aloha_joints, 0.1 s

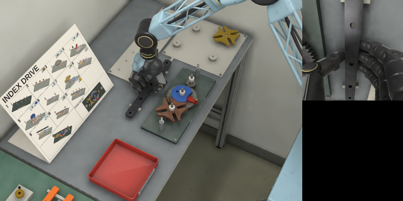R joints 29 47 33 96 -33 48 18, 762 -71 13, -1 -1 -100, 100 2 -1, 27, tips 0 -28 176, 30 22 179, 0 22 179, -30 23 178. Torso joints 495. Base. Camera 154 940 1371, 32 -54 -78, -86 -51 0
[0.497, 0.818, 0.574, 1.673, -0.574, 0.832, 0.308, 0.18, 0.000, -0.028, 0.176, 0.030, 0.022, 0.179, 0.000, 0.022, 0.179, -0.030, 0.023, 0.178, 0.495, 0.000, 0.000, 0.000]

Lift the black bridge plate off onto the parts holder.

[0.496, 0.820, 0.573, 1.672, -0.574, 0.834, 0.309, 0.19, 0.000, -0.029, 0.175, 0.030, 0.023, 0.178, 0.000, 0.024, 0.179, -0.030, 0.024, 0.178, 0.495, 0.000, 0.000, 0.000]
